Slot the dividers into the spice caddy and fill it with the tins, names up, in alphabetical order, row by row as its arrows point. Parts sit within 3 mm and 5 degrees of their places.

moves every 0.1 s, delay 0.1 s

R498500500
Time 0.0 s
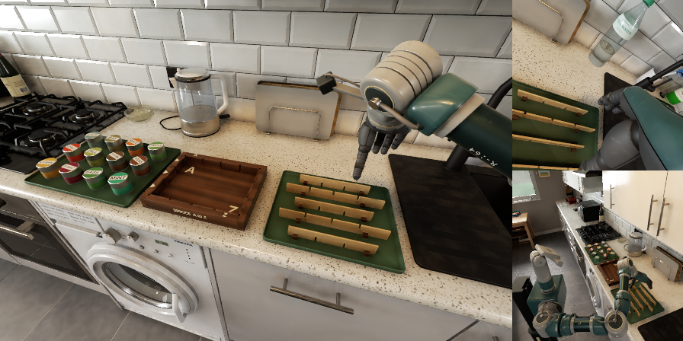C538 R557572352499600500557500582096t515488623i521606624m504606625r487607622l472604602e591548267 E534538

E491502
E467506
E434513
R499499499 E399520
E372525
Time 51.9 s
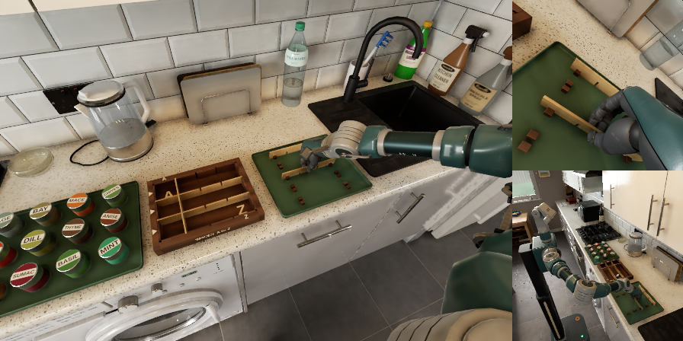C549 R540639378500600500466500594002t515540624i524557625m506558625r490540566l478539559e600554300 E480549

Rt502513495r500500497
Ri498493498m499495498r500500497l501500497
R499498498t501510496i498494498r500500497
R499491498t501508497m499496499r500500497l500500498
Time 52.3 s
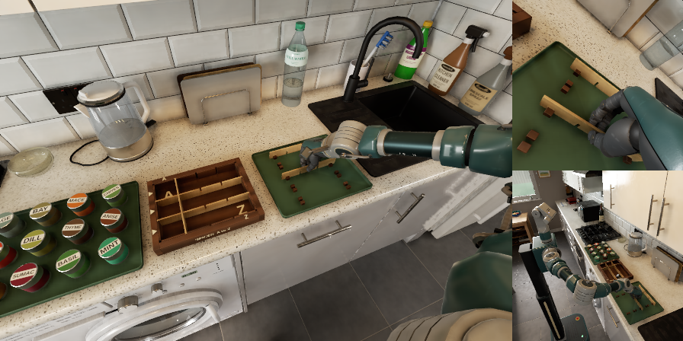C549 R540640378500600500466500594000t515542623i524556625m506557624r490540563l479539556e600554300 E480549

R499483498t501507498i499494498m500497499r500500497l500500498
R497474498500501500500t501506498i499495498l500501498
R492471496500502500500i499496499m500498499r500501497l500501498
R481475492500507500500l500501498
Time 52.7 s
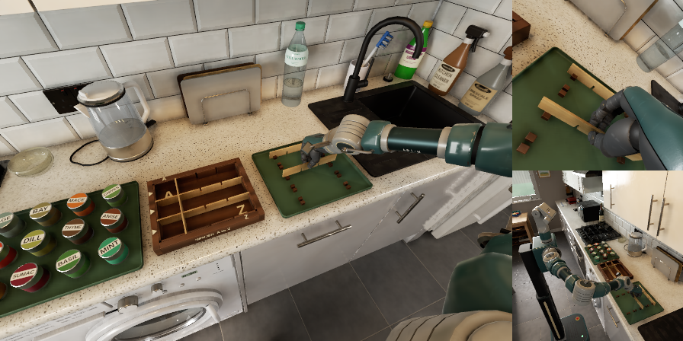C549 R540632378500600500466500594000t515541624i523555625m506557625r490540559l479540553e601552298 E480549

R471483488500513500500t501506498i500497499
R465490486500518499500r500502499l500501499
R464495486500520499500t501505498
R464498486499521499500e473496527
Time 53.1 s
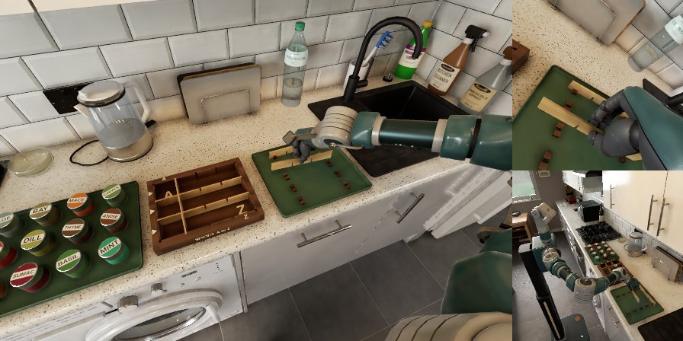C549 R530626375500600500481500598000t515541624i524556625m506557625r490541557l478541552e598552302 E480549

R465499486499521500500
R465499486500521500500m500498499
R466500486500521500500
R465499487500521499500
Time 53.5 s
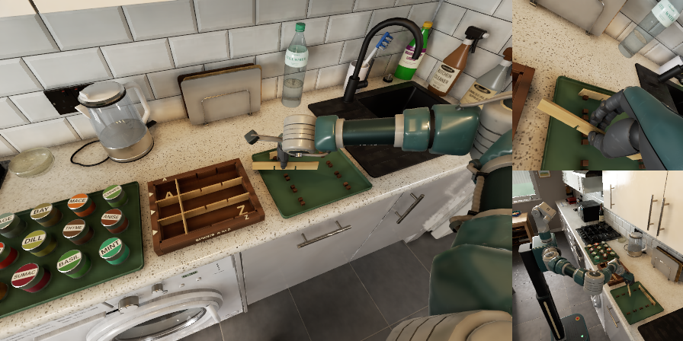C549 R517626369500600500511500599001t515541624i524556625m506557625r490542557l478541551e587551313 E480549

R465500487500521499500
R465499486500521499500
R466499486500521500500e453503520
R465499487500520500500e454503518
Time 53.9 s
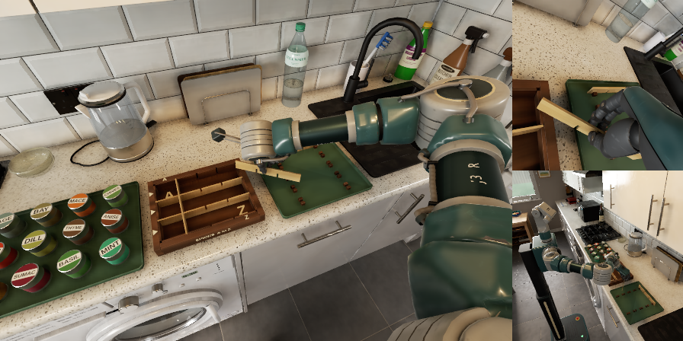C549 R501626364500600500542500591001t515541624i524556625m506557625r490542557l478541551e566553325 E480549

R465500487500520500500e452505515
R465500486500521499500
R465498487501521499500
R465499487500521500500e453504506
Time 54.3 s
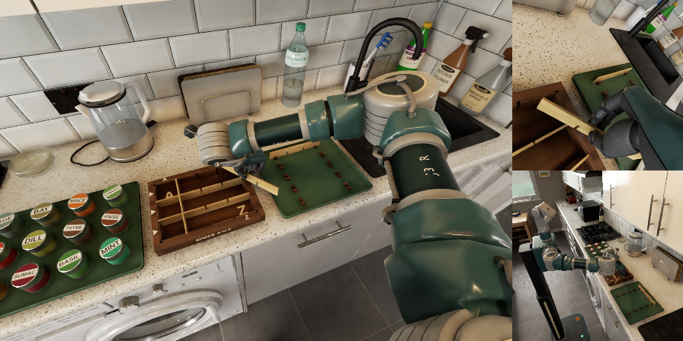C549 R489626359500600500564500577001t515541624i524556625m506557625r490542557l478541551e552554329 E480549

R465500486500521500500e451497503
R466499487500521500500
R465498487501520500500
R465501486500519500500
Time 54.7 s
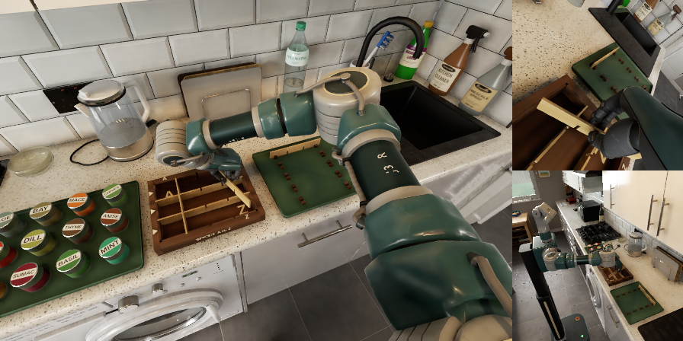C549 R475626354500600500583500555001t515541624i524556625m506557625r490542557l478541551e532554330 E480549

R465502486500517500500
R471503489500511500500e459487492
R480505492501505500500e471484494
R490502496
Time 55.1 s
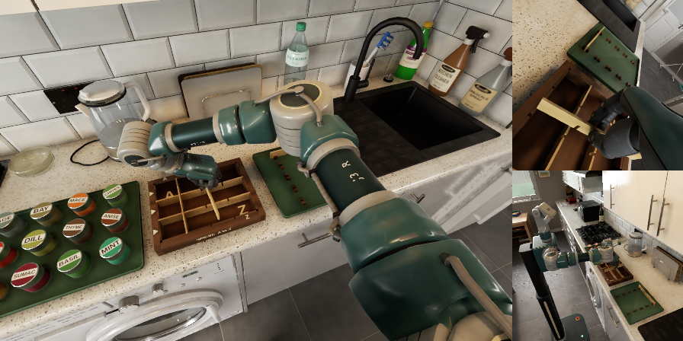C549 R462627349500600499594500535001t515541624i524556625m506557625r490542557l478541551e516556328 E480549

hold
hold
hold
hold
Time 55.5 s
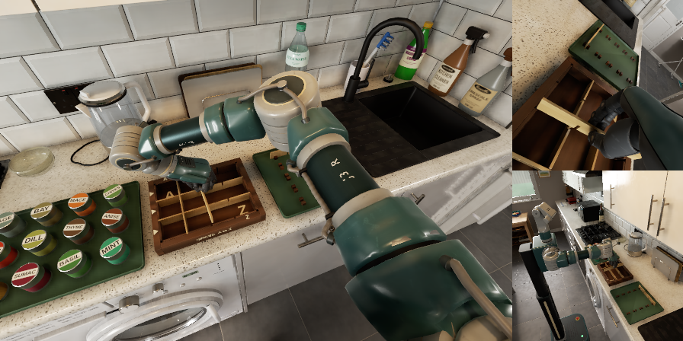C549 R460628348500600500594500534001t515541624i524556625m506557625r490542557l478541551e512554327 E480549

R497504500501503496500
R496509500503506493500
R496510500
R498507499
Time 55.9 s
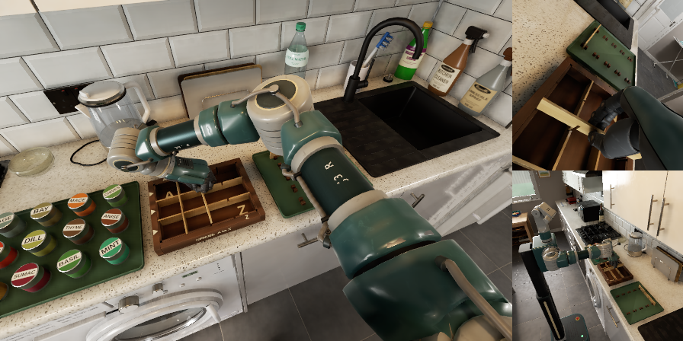C549 R459630349505600501595495530001t515541624i524556625m506557625r490542557l478541551e508556326 E480549

R501504500
R502503499
R502501500
R502500500
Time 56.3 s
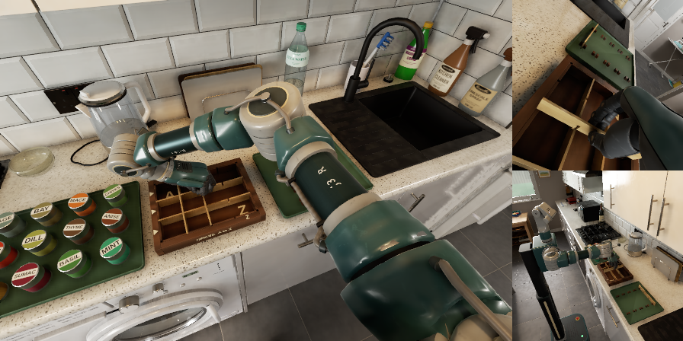C549 R459632349506600502595493529001t515541624i524556625m506557625r490542557l478541551e507557325 E480549

R503500500
R503500500
R501500499
R497501498
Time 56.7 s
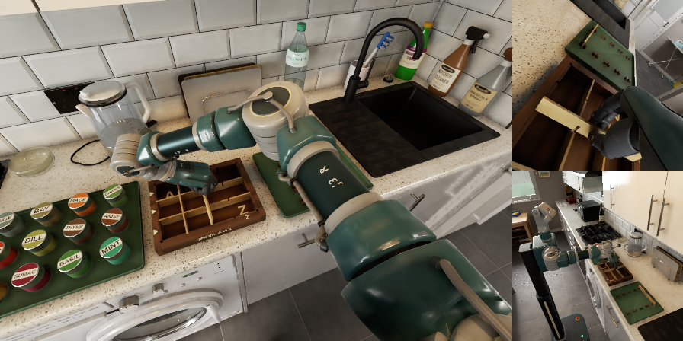C549 R460633349506600502595493529001t515541623i524556625m506557625r490542557l478541551e508557326 E480549

hold
R498501498500500499500
hold
hold
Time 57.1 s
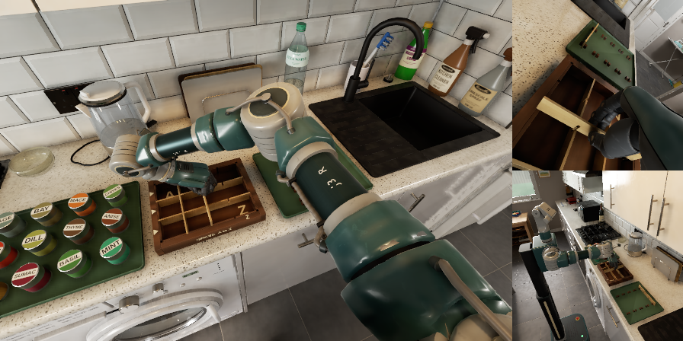C549 R460633349507600502595493529001t515541623i524556625m506557625r490542557l478541551e507558325 E480549

hold
R500499498499500500500
R500499497498500500500
R499499498498500499500
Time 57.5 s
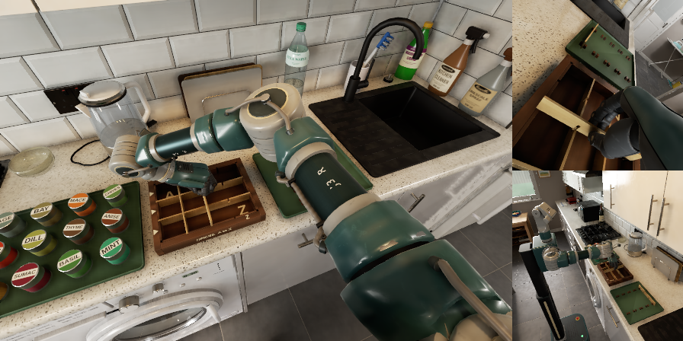C549 R460633349507600502595493529001t515541623i524556625m506557625r490542557l478541551e507558325 E480549

R498500498499499499500
Rt500504499l501500501
R500501498499500500500
hold
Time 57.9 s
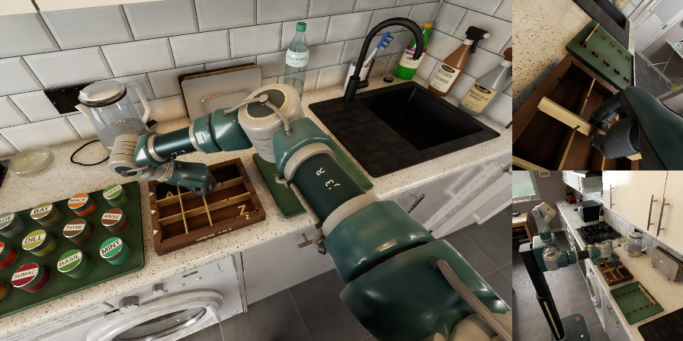C549 R459633349508600500595493530001t515540624i524556625m506557625r490542557l479541552e506558325 E480549

R500500499
hold
hold
R499500498502500500500
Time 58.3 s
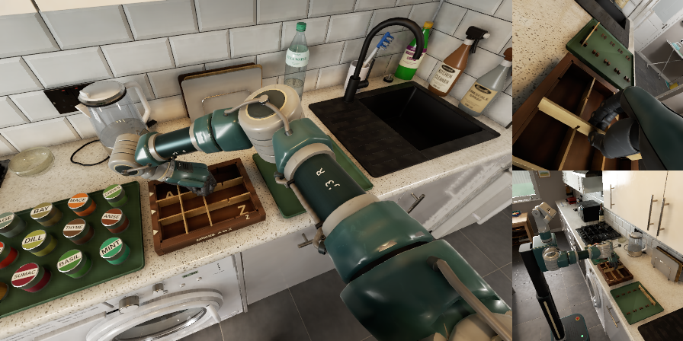C549 R459633349508600499595493530001t515540624i524556625m506557625r490542557l479541552e506558325 E480549

R499501499
R499504499502500500500
R499506499
R499508498
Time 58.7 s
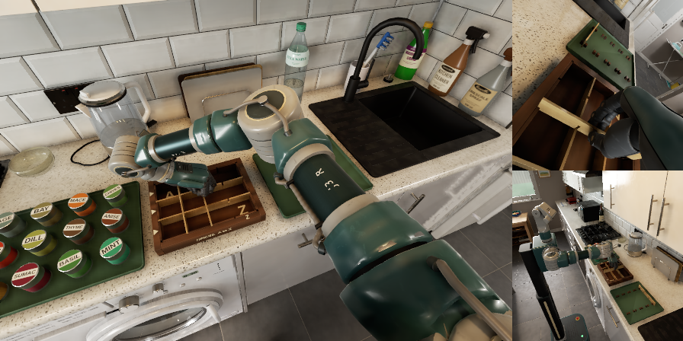C549 R459635349508600501595492529001t515540624i524556625m506557625r490542557l479541552e506559325 E480549

R500509499
R500509499
R500508498
R499506498
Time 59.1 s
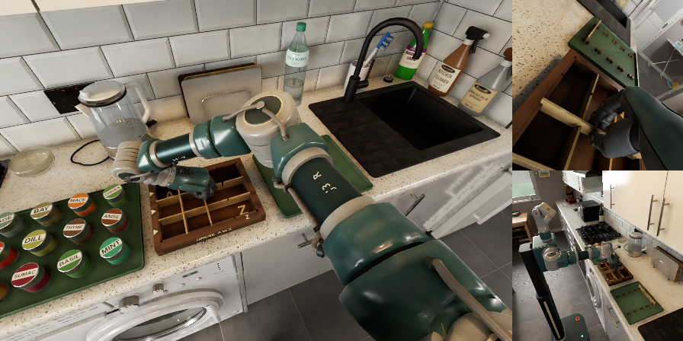C549 R459638349508600501595492529001t514540624i524556625m506557625r490542557l479541552e505561324 E480549

R499504498
R499502499
hold
hold
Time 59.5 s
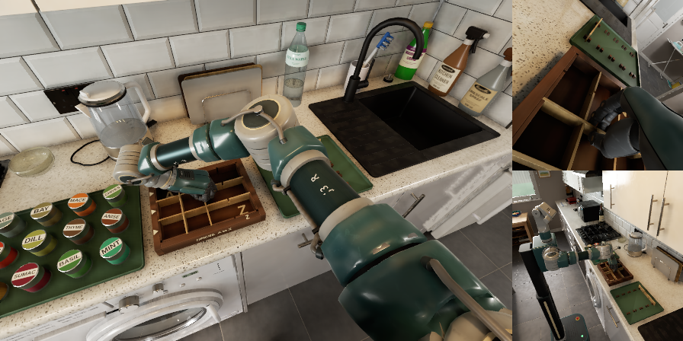C549 R459640349508600501595492529001t514541624i524556625m506557625r490542557l479541552e505562324 E480549

hold
R500499499t501502499i499498499m500499499
R500498499t500499500i500499500m500499500
R500497499i500501500m500501500
R499496498t500499500i500502500m500502500
R499490498t500498500i500503500m500503500
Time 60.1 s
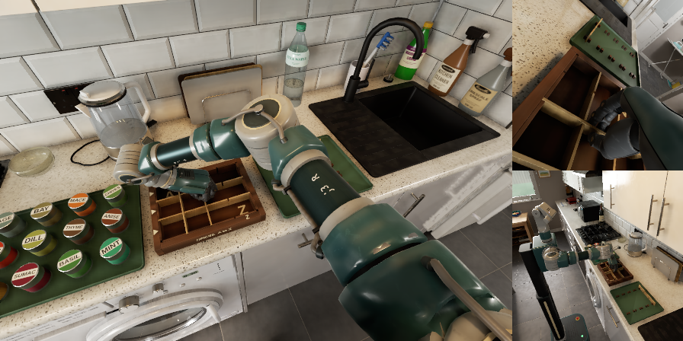C549 R459639349508600501595492529003t514539624i524556625m506558625r490542557l479541552e505562324 E480549

R501483499t500497500i500503500m500503500
R506479503500499500500t500493500i500505500m500504500r500498502l500499502
R512480507500496500500r500497504l500499504
R521485514500490500500t501495500r500499506l500499503
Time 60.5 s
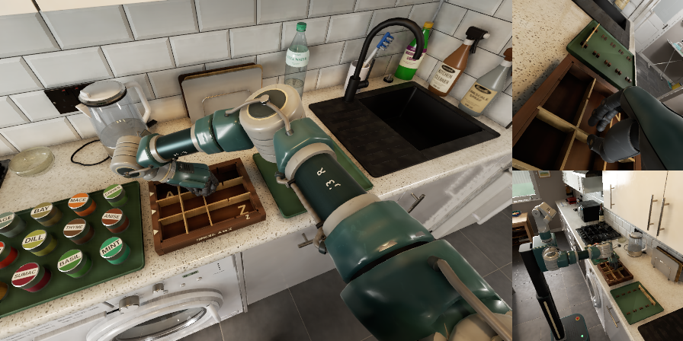C549 R461633350507600501595492530013t514534624i524561625m506562625r490541558l479541553e507558325 E480549

R528491519499484500500
R532496520498481500500r500500502l500500502
R531498520499480501500r500500502
R530499519499479501500r500500502
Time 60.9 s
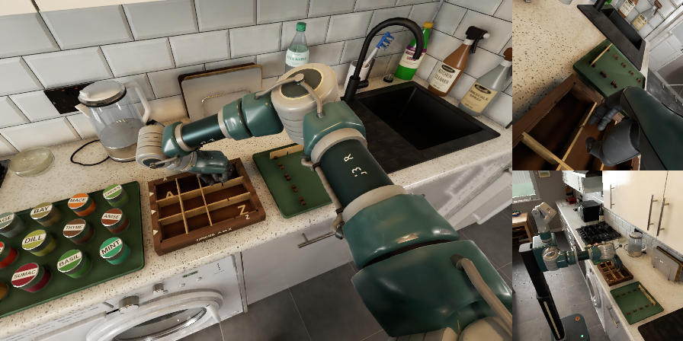C549 R473630359506600502584494553017t515531624i524563625m506563625r490540563l478540557e523551329 E480549

R530499519499479500500r500500502l500500502
R530499519499479500500r500500502
R529500520499479501500
R529500520499479501500l501499501
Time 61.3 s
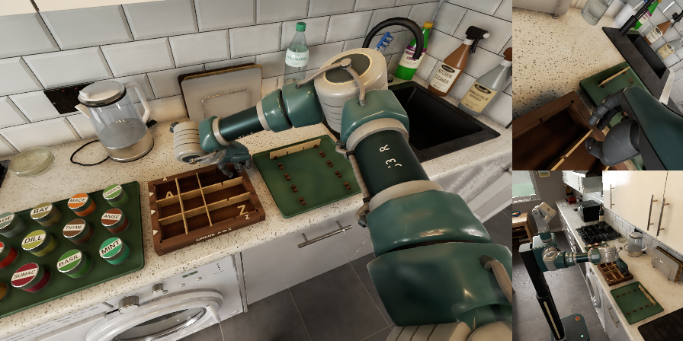C549 R483629366505600502568495573017t515531624i524563625m506563625r490540566l478540559e535547330 E480549

R530499520499479501500
R530499519499479501500
R529499519500479501500
R529500519500479501500
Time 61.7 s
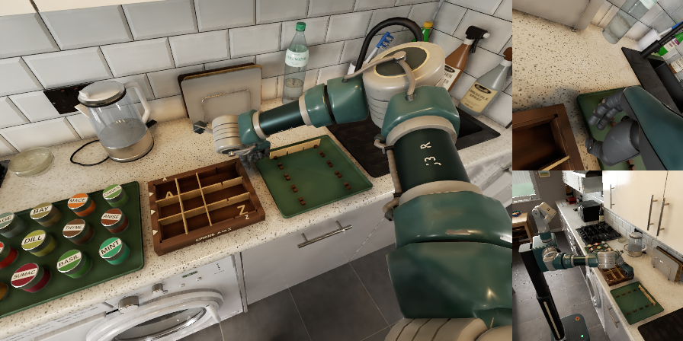C549 R495629375503600502543497590017t515531624i524563625m506563625r490540566l479539559e552544328 E480549

R529499520499479501500
R529499520499480501500e541510486
R529499520500480501500e536509486
R530500520500479501500e533506485
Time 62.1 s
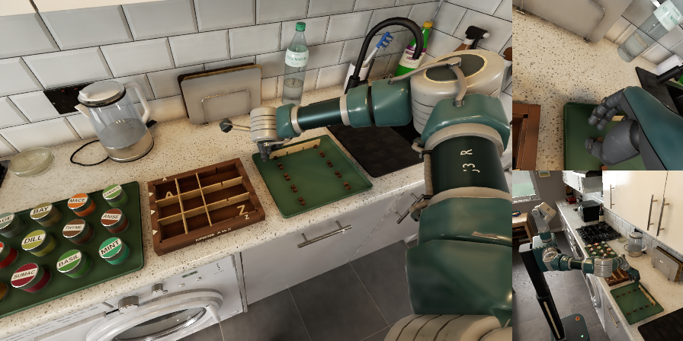C549 R507629384502600501516498599017t515531624i524563625m506563625r490540566l479539559e568545323 E480549

R529498521500479501500e528506486
R529499520499479501500e525511487
R529500520499479501500
R531500521500480501500
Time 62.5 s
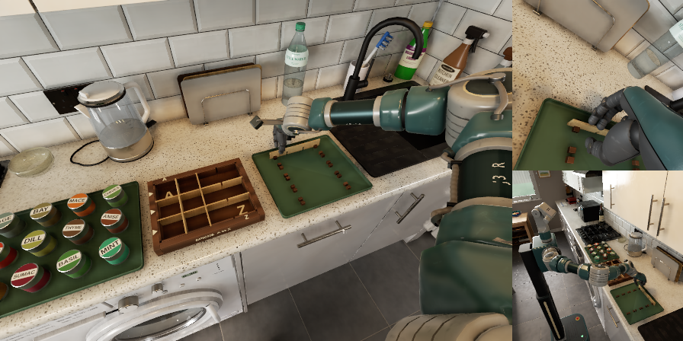C549 R519629392500600500487500599017t515531624i524563625m506563625r490540566l479539559e580548318 E480549

R531500522501483500500
R525501518501489500500
R517501512501494500500
R508501505
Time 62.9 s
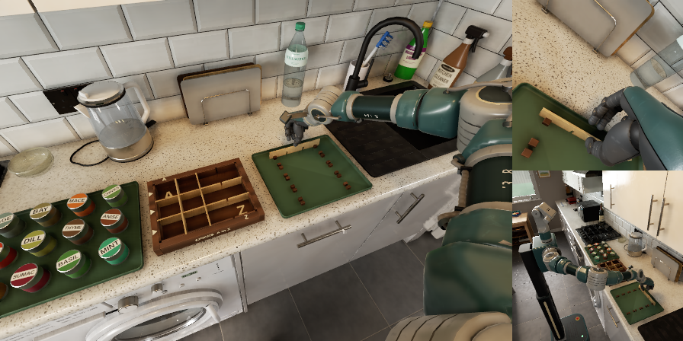C549 R530630400500600500467500594017t515531624i524563625m506563625r490540566l479539559e583549315 E480549

hold
R499499498
hold
R499499498
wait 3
R499499497
hold
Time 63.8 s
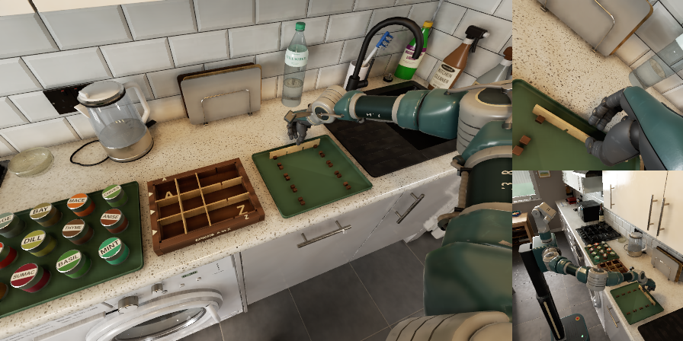C549 R532631401500600500466500594017t515531624i524563625m506563625r490540566l479539559e584550315 E480549

hold
hold
R498507497
R496515496
R497521496
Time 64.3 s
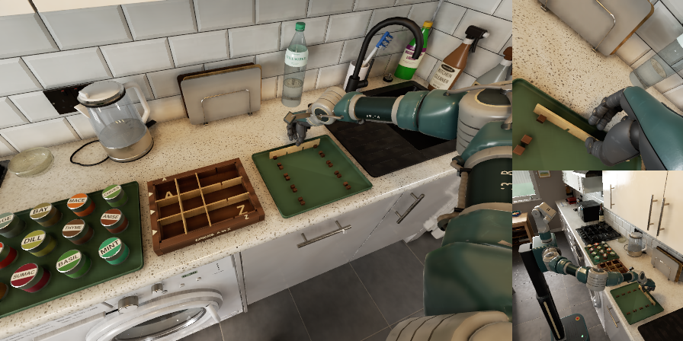C549 R532632401500600500466500594017t515531624i524563625m506563625r490540566l479539559e584550315 E480549

R498520498t500501500i500498500m500498500
R500515498t500503500i500496500m500496500
R500507498i500496500
R499501498t500503500i500495500m500496500
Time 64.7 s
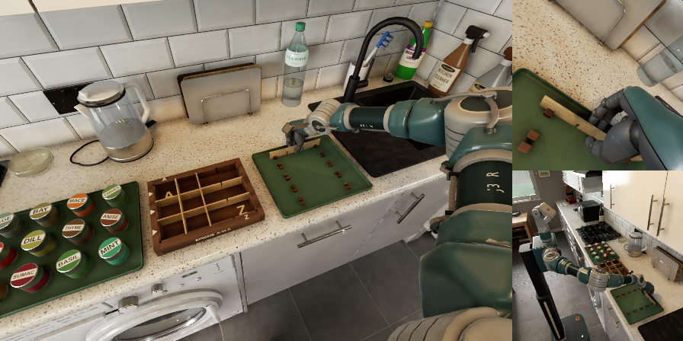C549 R531640401500600500466500594013t515533624i524560625m506560625r490540566l479539559e582554316 E480549

Rt500503500i500495500m500496500
Rt500503501i500495500m500496501
Rt500503501i499500500m500496501
Rt500504500i500501500m500501500
